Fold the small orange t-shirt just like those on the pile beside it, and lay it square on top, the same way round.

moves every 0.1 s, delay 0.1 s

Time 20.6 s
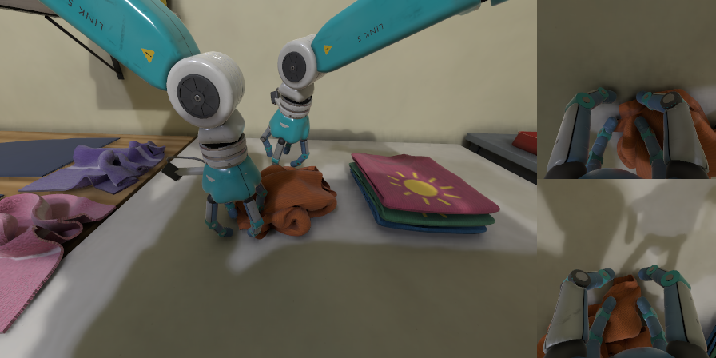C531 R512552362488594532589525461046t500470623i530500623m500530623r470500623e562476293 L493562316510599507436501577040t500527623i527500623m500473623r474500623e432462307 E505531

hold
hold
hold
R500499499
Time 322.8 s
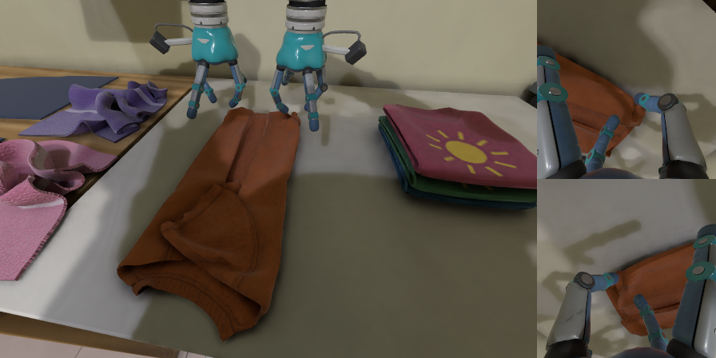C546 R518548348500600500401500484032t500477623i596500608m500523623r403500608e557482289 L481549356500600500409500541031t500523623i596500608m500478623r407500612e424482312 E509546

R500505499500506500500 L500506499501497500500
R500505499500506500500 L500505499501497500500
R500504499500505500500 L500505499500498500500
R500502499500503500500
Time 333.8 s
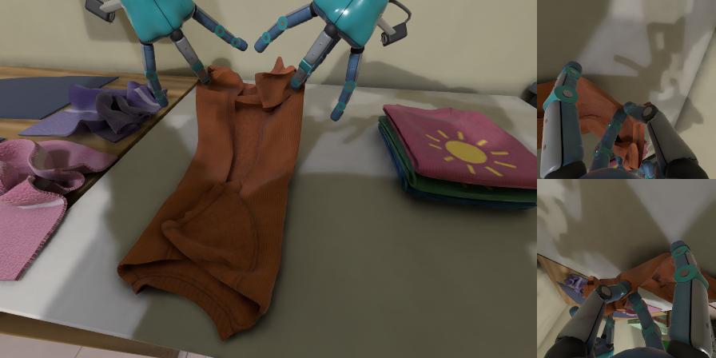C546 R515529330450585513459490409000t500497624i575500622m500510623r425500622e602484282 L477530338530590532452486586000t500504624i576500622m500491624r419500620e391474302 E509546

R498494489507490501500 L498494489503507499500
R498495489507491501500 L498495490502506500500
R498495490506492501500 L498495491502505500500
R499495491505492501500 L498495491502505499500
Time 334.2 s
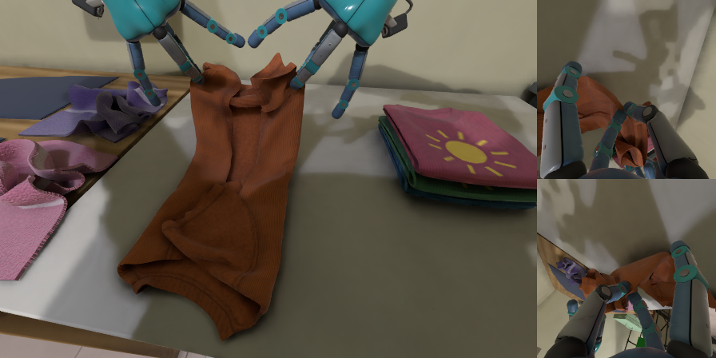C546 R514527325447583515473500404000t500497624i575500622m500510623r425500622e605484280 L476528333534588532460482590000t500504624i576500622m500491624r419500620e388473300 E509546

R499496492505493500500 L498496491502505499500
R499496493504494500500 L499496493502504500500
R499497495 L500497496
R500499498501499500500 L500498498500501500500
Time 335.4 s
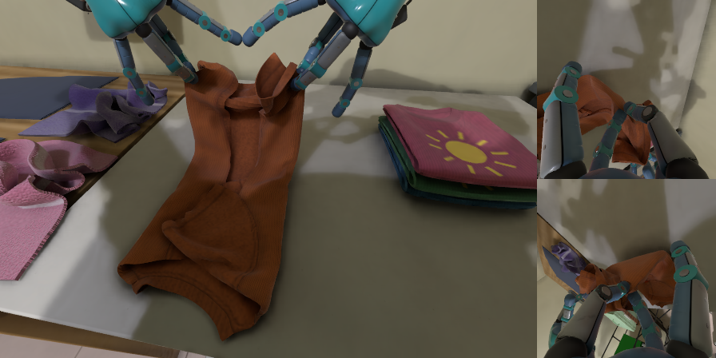C546 R514525322445582515485508401000t500497624i575500622m500510623r425500622e607484279 L476526330537587532467480592000t500504624i576500622m500491624r419500620e385472298 E509546

hold
B494500500
B480500500
L499497497501500500500 B467500500
L499496495 B462500501
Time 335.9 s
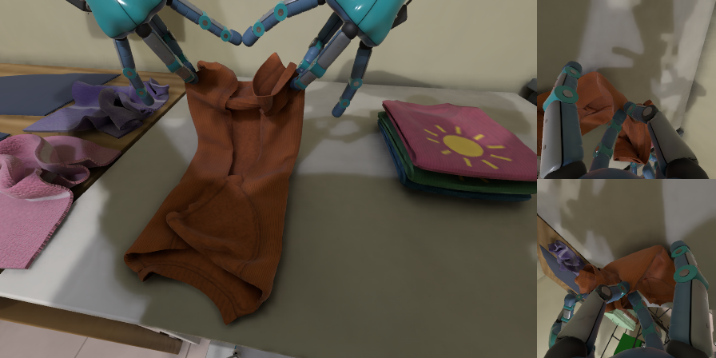C546 R513526322444582514485507401000t500497624i575500622m500510623r425500622e607483280 L476526329537587532467480592000t500504624i576500622m500491624r419500620e385472299 E509546

B467500501
B479500501
hold
hold
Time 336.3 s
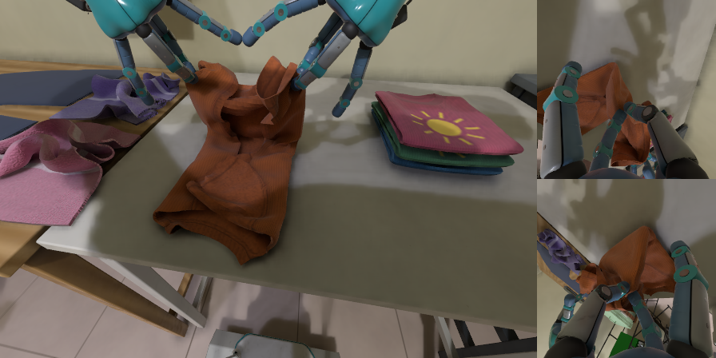C546 R514525322445582515485508401000t500497624i575500622m500510623r425500622e607484280 L476526330537587533467479592000t500504624i576500622m500491624r419500620e385472299 E509546

hold
hold
hold
hold
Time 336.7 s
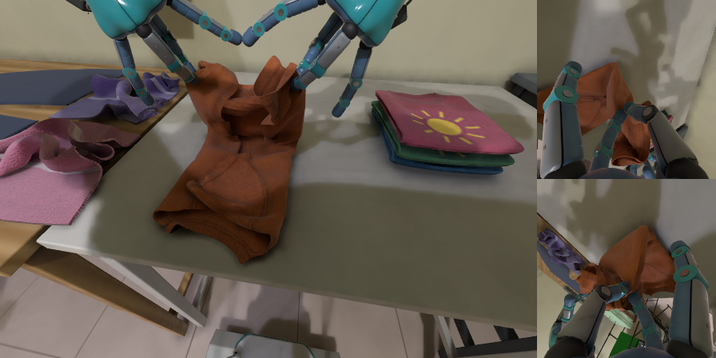C546 R514525322445582515485508401000t500497624i575500622m500510623r425500622e607484279 L476526330537587533467479592000t500504624i576500622m500491624r419500620e385472298 E509546

hold
hold
hold
hold
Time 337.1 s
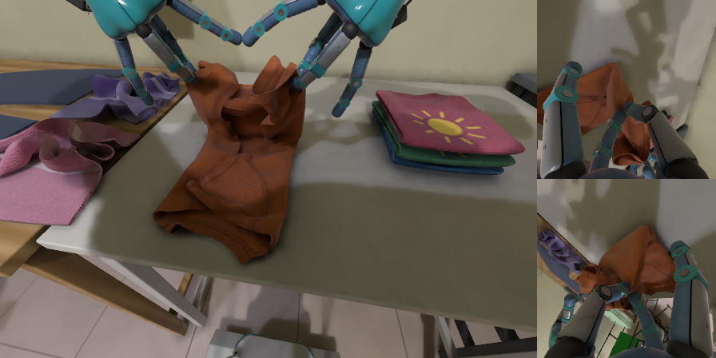C546 R514525322445582515485508401000t500497624i575500622m500510623r425500622e607484279 L476526330537587533467479592000t500504624i576500622m500491624r419500620e385472298 E509546

hold
hold
hold
hold
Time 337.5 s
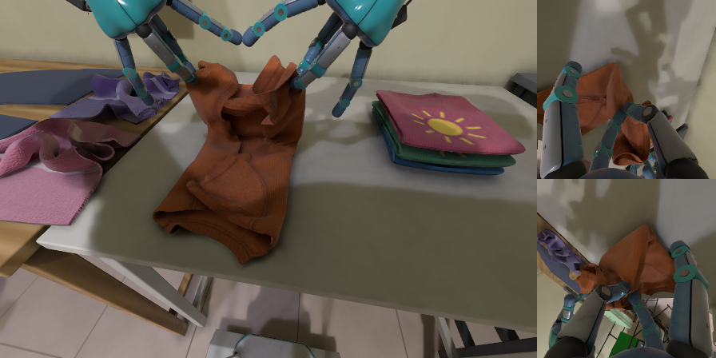C546 R514525322445582515485508401000t500497624i575500622m500510623r425500622e607484279 L476526330537587533467479592000t500504624i576500622m500491624r419500620e385472298 E509546

R500498499501499501500 L500498499500502499500
R500498499502497501500 L499498499501505498500
R500498499503496501500 L498498499501506497500
R500497499503496502500 L498498499501507497500
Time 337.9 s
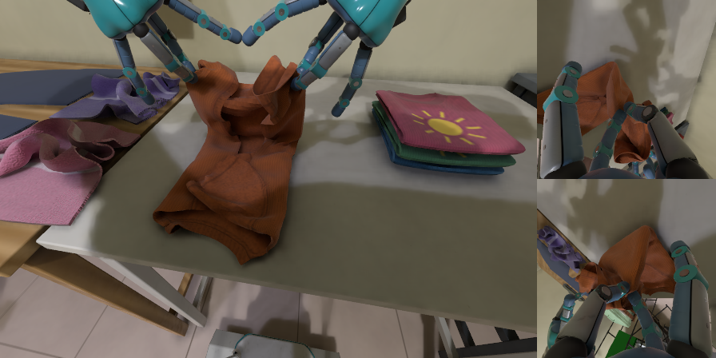C546 R514525322443581515488509401000t500497624i575500622m500510623r425500622e607484279 L475526330541586531471479594000t500504624i576500622m500491624r419500620e384472297 E509546

R501497499503496502500 L499498499501508497500
R501498499503495502500 L499498499500508496500
R500498498504495502500 L498497499501508496500
R500498498504495502500 L498497499501509496500
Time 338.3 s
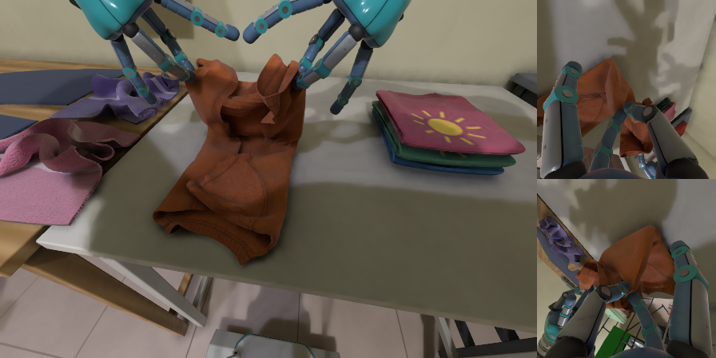C546 R514525322440579514494514401000t500497623i575500622m500510623r425500622e608485278 L475525330548583527481480596000t500504624i576500622m500491624r419500620e381472295 E509546

R501497498504494502500 L499498499501509496500
R501497499504494502500 L499498499501510495500
R500498498504494502500 L498498498501510495500
R500498497504494503500 L498498498501510495500
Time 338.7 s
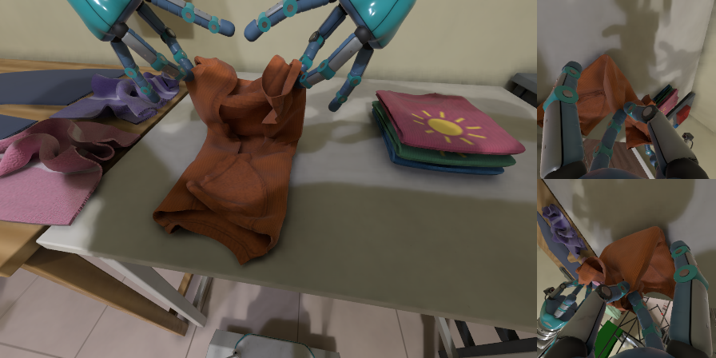C546 R514524321436576514502520402000t500497623i575500622m500510623r425500622e610486277 L475525329557579520494479598000t500504624i576500622m500491624r418500620e378472292 E509546

R500498497505494503500 L498498498501511495500
R501498498505494503500 L499498498501512495500
R501499498505493503500 L498499498501511495500
R500499498505493502500 L498499498502511495500
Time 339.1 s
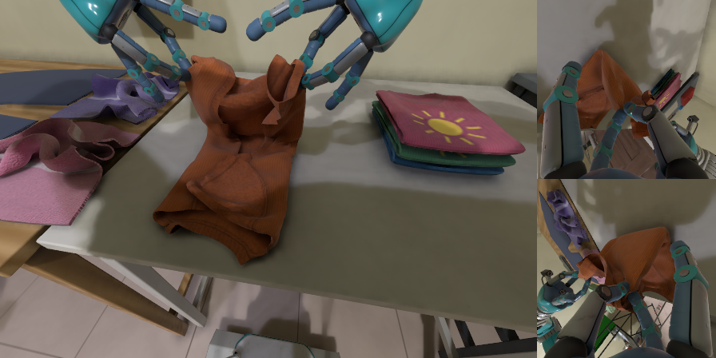C546 R514524320432572513510527404000t500497623i575500622m500510623r425500622e611488275 L474525329566574511508478597000t500504624i576500622m500491624r418500620e376473290 E509546

R500499497505494502500 L498499497504512496500
R500498497505494502500 L499498497505513497500
R500499496505493501500 L499499497505513498500
R500499496505493501500 L499499496506513497500
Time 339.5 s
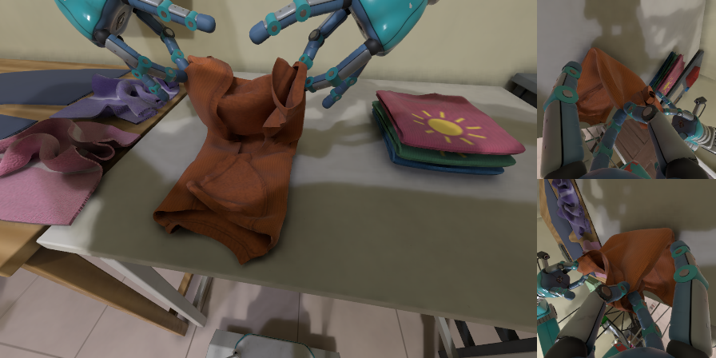C546 R514524319429569511519535408000t500497623i575500622m500510623r425500622e612490274 L474524328571570503524472593000t500504624i576500622m500491624r418500620e374475288 E509546

R500499496505494501500 L498500496506513497500
R500499496506494501500 L498499496506512498500
R500499496505494501500 L498499496506512498500
R500499496505494501500 L499499496505511498500
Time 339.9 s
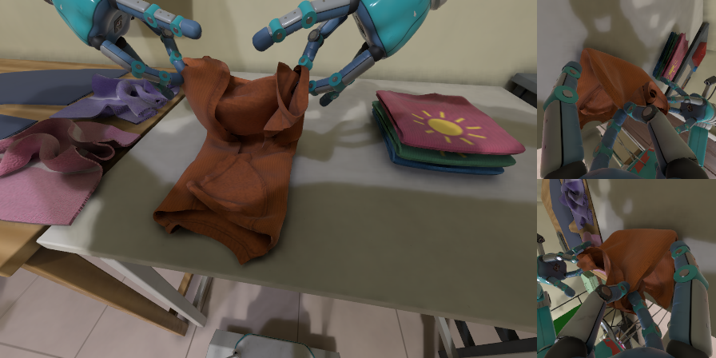C546 R514524318427567510527542414000t500497623i575500622m500510623r425500622e613491273 L473525326574568495540462584000t500504624i576500622m500491624r418500619e374479288 E509546

R500500496505494501500 L499500496505511498500
R500500495504495501500 L499499497505510498500
R500499495504495501500 L499499496504510498500
R499499496504495501500 L498500496504509498500
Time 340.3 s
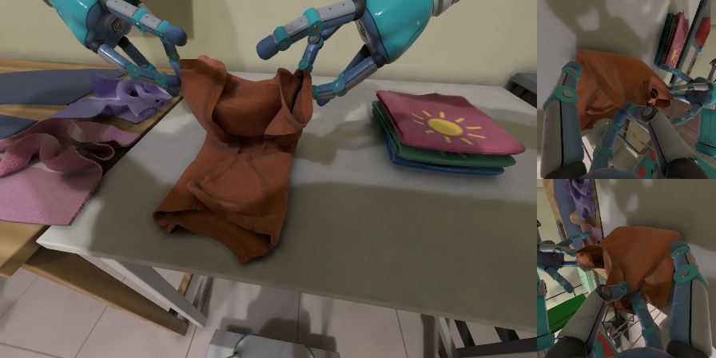C546 R514524316425566508534548419000t500497623i575500622m500510623r425500622e614493272 L472525325574566488551455573000t500504624i576500622m500491624r418500619e375481288 E509546

R499499496504496501500 L498500497504508498500
R500499496503496501500 L499499496504508498500
R500500496503496500500 L499499496503507499500
R500500497503497500500 L499499497503506499500
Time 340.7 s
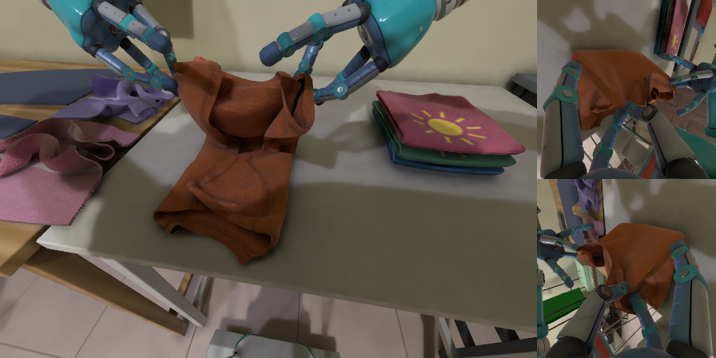C546 R514525315424564506538553424000t500497623i575500622m500510623r425500622e614494271 L472525323574564483558449564000t500504624i576500622m500491624r418500619e375483288 E509546

hold
L500499499
hold
hold
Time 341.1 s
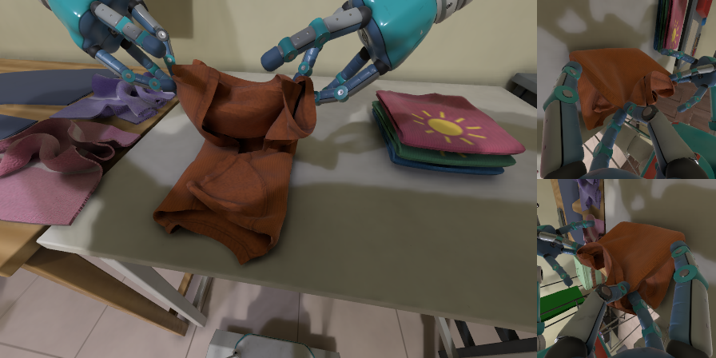C546 R514525314424564506540554426000t500497623i575500622m500510623r425500622e614494270 L472525323574564481560448560000t500504624i576500622m500491624r418500619e376484288 E509546

hold
hold
hold
hold
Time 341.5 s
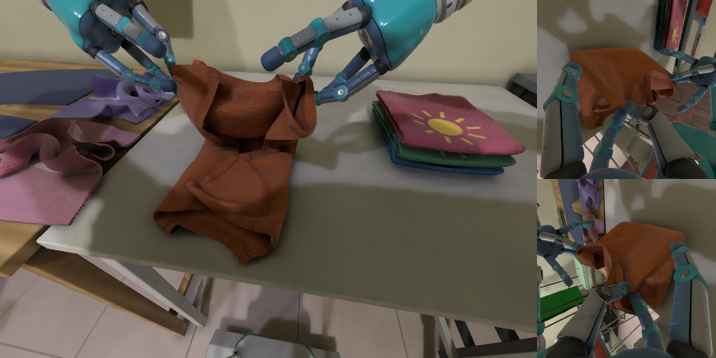C546 R514525314424564506540554426000t500497623i575500622m500510623r425500622e614494270 L472526323574564481560448560000t500504624i576500622m500491624r417500619e376484288 E509546

hold
hold
R499499498502498500500 L499499498502502500500
R499499496504496499500 L499499496504504499500
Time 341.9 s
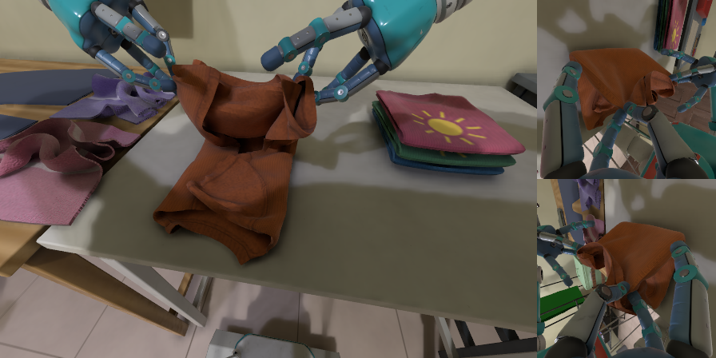C546 R514525314424564506540554426000t500497623i575500622m500510623r425500622e614494270 L472526323574564481561448560000t500504624i576500622m500491624r417500619e376484288 E509546

R499499495505495499500 L499500495506505499500e499499499
R500499495506495499500 L499500495507506499500e498497499
R500500494507495499500 L499500495507507499500
R499501494507494499500 L499500494507507499500
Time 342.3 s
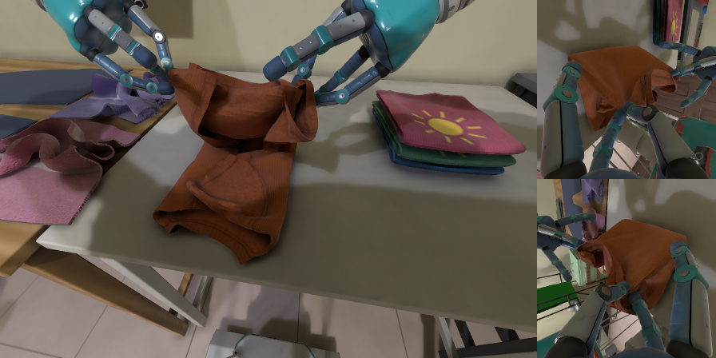C546 R513525313424565506546559434000t500497623i575500622m500510623r425500622e614494270 L471526321574565481564442550000t500504624i576500622m500491624r417500619e375483287 E509546

R499501494507493499500 L498501493508507499500
R499501493508493499500 L498502493508507499500
R499502492508493499500 L499502493509508499500
R499503492508493499500 L499502493509508498500
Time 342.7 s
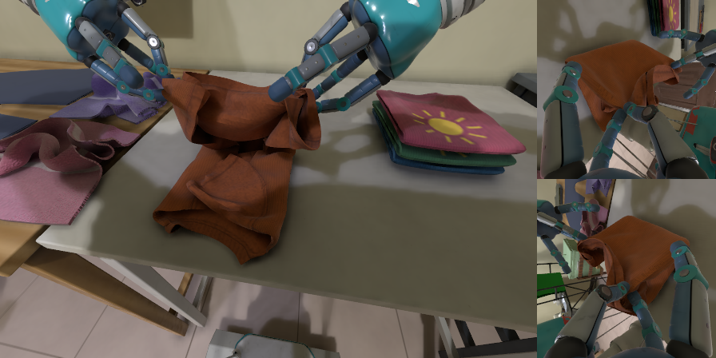C546 R513526310425566506553565446000t500497623i575500622m500510623r425500622e615495270 L470527319573566481568436535000t500504624i576500622m500491624r417500619e374484286 E509546

R499503492509492498500 L498503492509508498500
R499503491509492498500 L498503492509509499500
R499503491508493499500 L498503492509508499500
R499503492507494499500 L498504492508507499500
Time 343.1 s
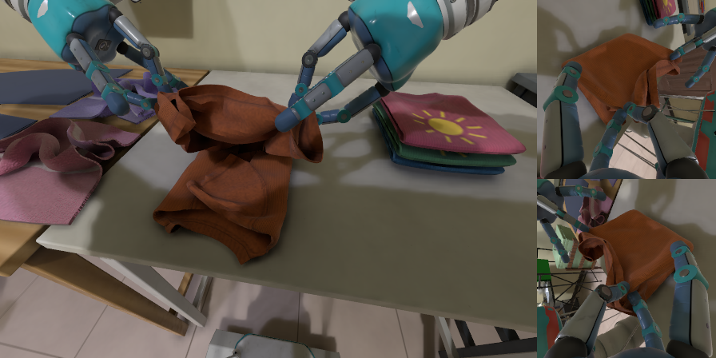C546 R512528307426567506560570462000t500497623i575500622m500510623r425500622e615495269 L470529316572567481570430517000t500504624i576500622m500491624r417500619e373485284 E509546

R498504491507494498500 L498504491507506500500
R498505491507493498500 L498505491506506500500
R499505491506493498500 L498505491506506500500
R499505492506494498500 L498505492506506500500
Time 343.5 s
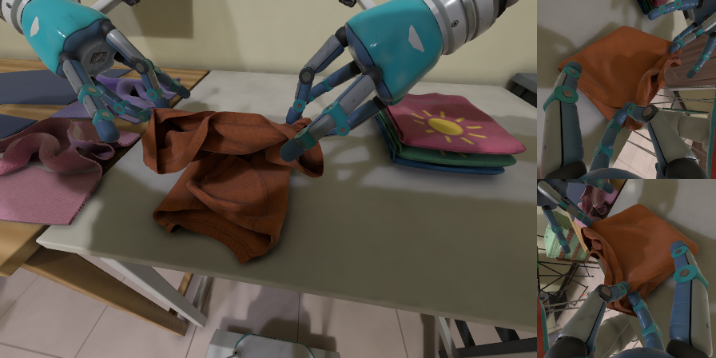C546 R512531303427568505565572475000t500497623i575500622m500510623r425500622e616496269 L469532312570568481570429503000t500504624i576500622m500491624r417500619e371486282 E509546

R499505492506495499500 L498505492506506500500
R499505492505495499500 L498506492506506500500
R499505492505495498500 L499505493505505500500
R498505493505496498500 L499505493504504499500
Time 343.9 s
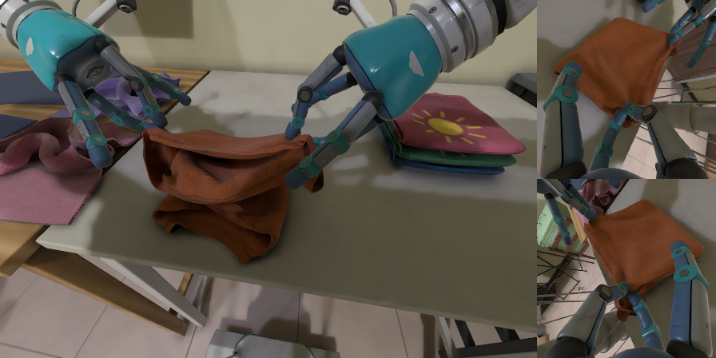C546 R511534300428570505569572487000t500497623i575500622m500510623r425500622e616497268 L468534309569570481570429490000t500504624i576500622m500491624r417500619e370486281 E509546

R499504493504496499500 L499504494504504499500
R499503494503497499500 L498503495504503500500
R500502496502498500500 L499501496
L500500498501501500500
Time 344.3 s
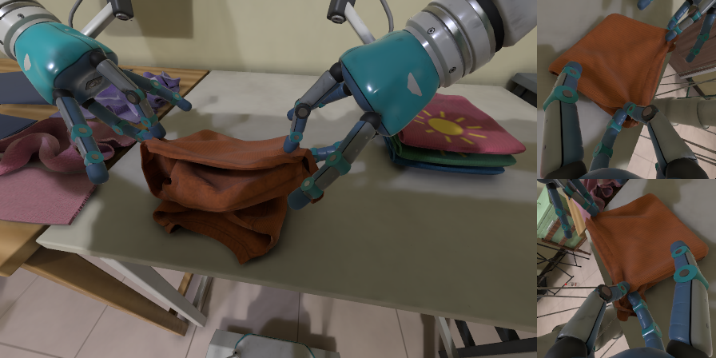C546 R511536298429571505570571494000t500497623i575500622m500510623r425500622e616498268 L467537307568571482569429483000t500504624i576500622m500491624r417500619e369487279 E509546

hold
R500498500
hold
hold
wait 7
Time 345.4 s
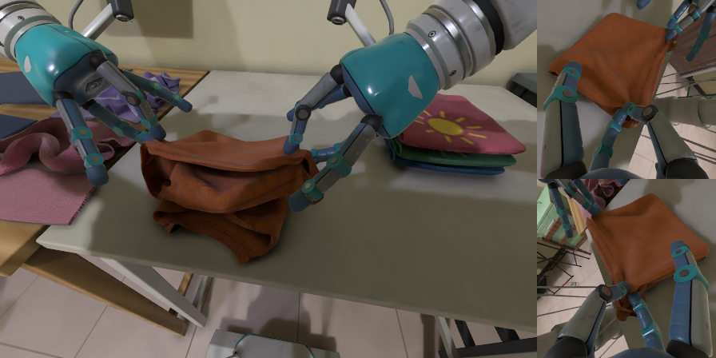C546 R511536298429570505570571495000t500497623i575500622m500510623r425500622e616498267 L467537307568571482568429482000t500504624i576500622m500491624r417500619e370487279 E509546

hold
hold
hold
hold
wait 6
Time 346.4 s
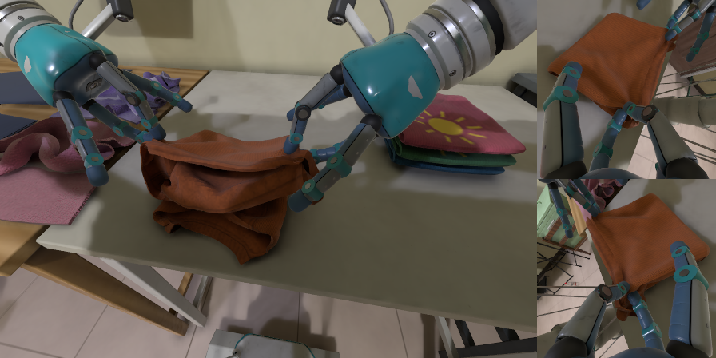C546 R511536298429570505570571495000t500497623i575500622m500510623r425500622e616498267 L467537307568571482568429482000t500504624i576500622m500491624r417500619e369487279 E509546

hold
hold
hold
hold
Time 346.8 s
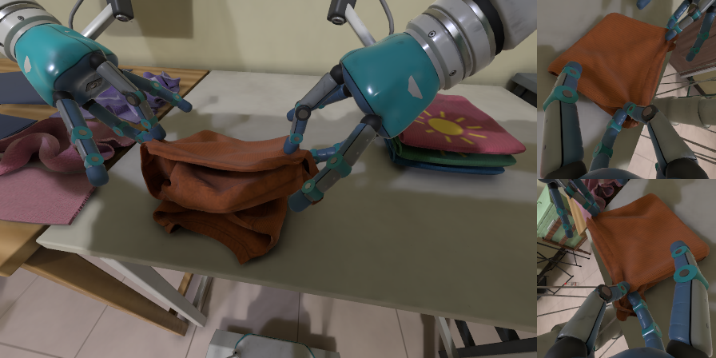C546 R511536298429570505570571495000t500497623i575500622m500510623r425500622e616498267 L467537307568571482568429482000t500504624i576500622m500491624r417500619e369487279 E509546

hold
hold
hold
hold
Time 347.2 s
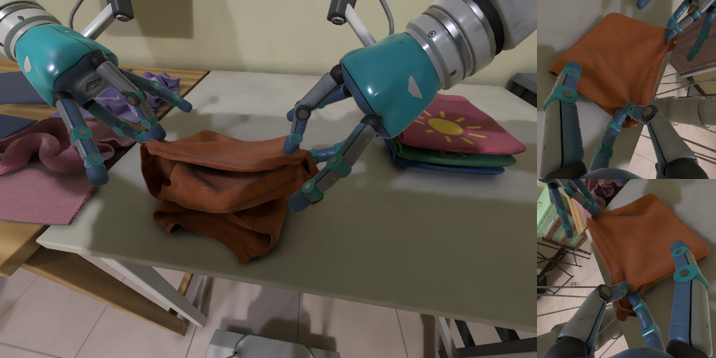C546 R511536298429570505570571495000t500497623i575500622m500510623r425500622e616498267 L467537307568571482568429482000t500504624i576500622m500491624r417500619e369487279 E509546

hold
hold
hold
hold
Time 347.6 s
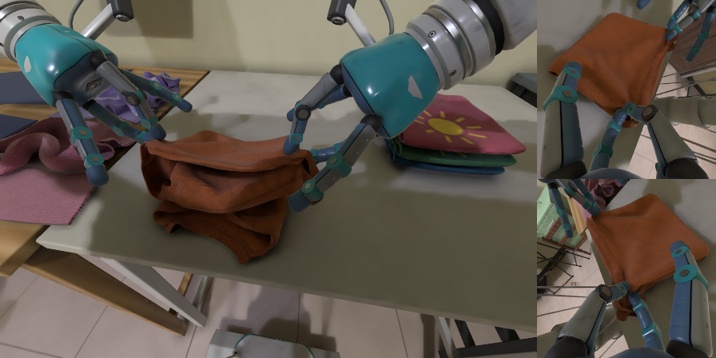C546 R511536298429570505570571495000t500497623i575500622m500510623r425500622e616498267 L467537307568571482568429482000t500504624i576500622m500491624r417500619e369487279 E509546

hold
hold
hold
hold
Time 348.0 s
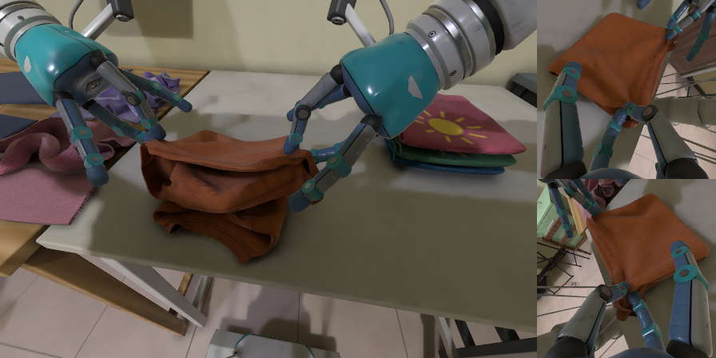C546 R511536298429570505570571495000t500497623i575500622m500510623r425500622e616498267 L467537307568571482568429482000t500504624i576500622m500491624r417500619e369487279 E509546

R499498500498503500500 L500498500498497500500
R498497501495505501500 L501497501495495501500
R498496502493506501500 L502496501493494501500
R498496503493507501500 L503496502492493501500
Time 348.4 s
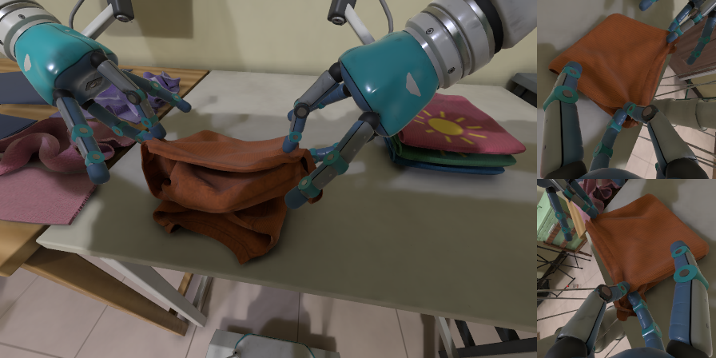C546 R510535298429570506569571489000t500497623i575500622m500510623r425500622e615498268 L468536307569571482569429487000t500504624i576500622m500491624r417500619e370487280 E509546

R498496502492508501500 L503496502492492501500
R498497502491508502500 L502497501492491501500
R498497503491509502500 L503497502491490501500
R497497503490510502500 L503497502490490501500
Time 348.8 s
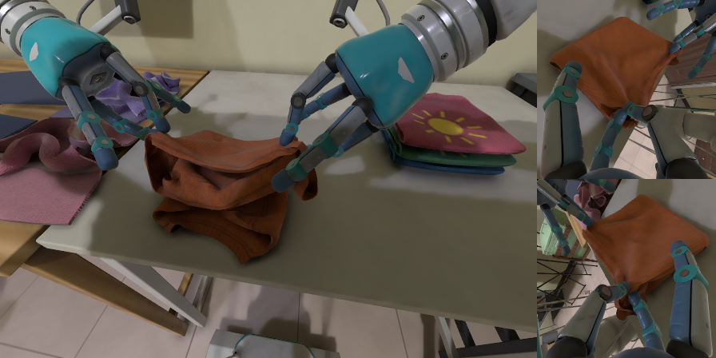C546 R510534299428569505565570473000t500497623i575500622m500510623r425500622e615499268 L469535308570569481571430504000t500504624i576500622m500491624r417500619e370487281 E509546

R497498503490510502500 L503497502489490501500
R497498503489510502500 L503497502489489501500
R497498503489511502500 L504498502489489501500
R497499503489512502500 L503499502489489501500
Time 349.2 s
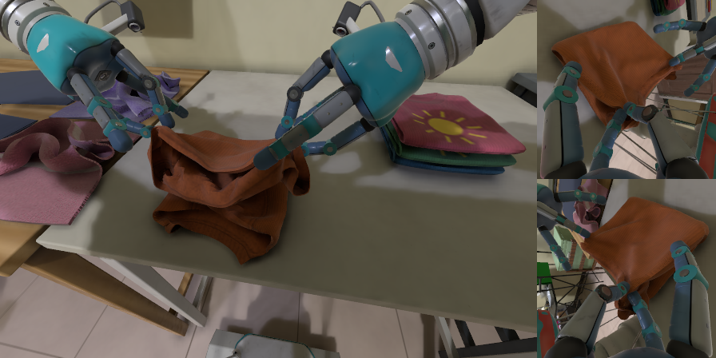C546 R508534301426567505557567452000t500497623i575500622m500510623r425500622e613501268 L470534309571568481570434527000t500504624i576500622m500491624r417500619e371487282 E509546

R497500502488512502500 L503499502489489501500
R497500502488512502500 L503500501489488502500
R498500502488512502500e498501500 L503500501489488502500
R498500502489511502500 L503500501490489501500
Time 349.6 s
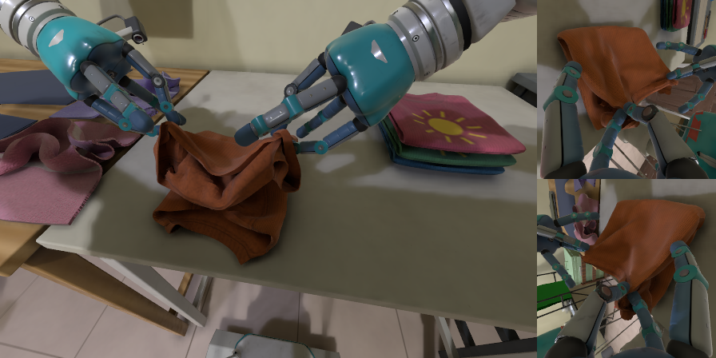C546 R507534303425566507545558432000t500497623i575500622m500510623r425500622e612503267 L472535310573566482565442549000t500504624i576500622m500491624r417500619e372487283 E509546

R498501502490510502500 L503501501490490501500
R497501502490510502500 L503502501490490501500
R497501502491510501500 L502502501492491501500
R498502501491509501500 L502502501493492501500
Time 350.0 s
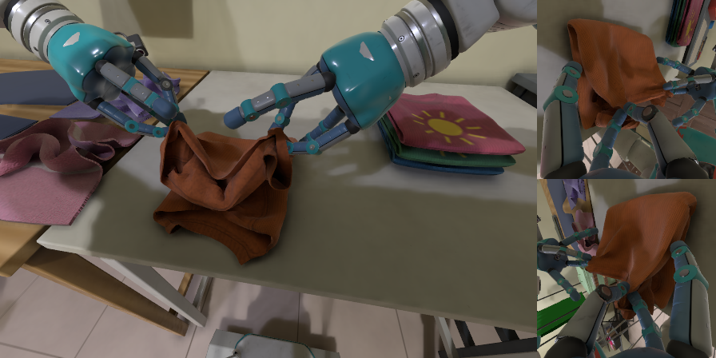C546 R506535304424565509530547417000t500497623i575500622m500510623r425500622e611505267 L473536311574565484556453568000t500504624i576500622m500491624r417500619e372487283 E509546

R499501501492507501500 L502501500493493501500
R499501501494506501500 L502501500494494501500
R499500500497504501500
L500499499499499500500
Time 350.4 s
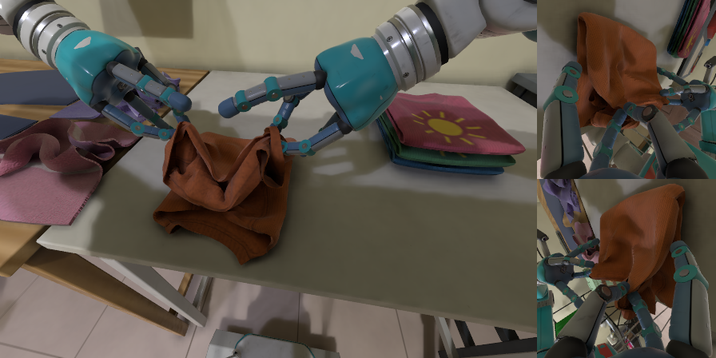C546 R505536305424565510519537409000t500497623i575500622m500510623r425500622e610506267 L474537312575564485549461578000t500504624i576500622m500491624r417500619e373487284 E509546

hold
hold
hold
hold
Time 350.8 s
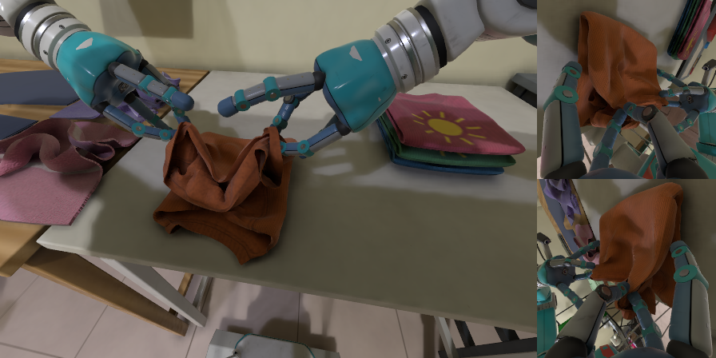C546 R505537305424564510518536408000t500497623i575500622m500510623r425500622e610507266 L474537312575564485548462579000t500504624i576500622m500491624r417500619e373487284 E509546

R500499498
hold
hold
hold
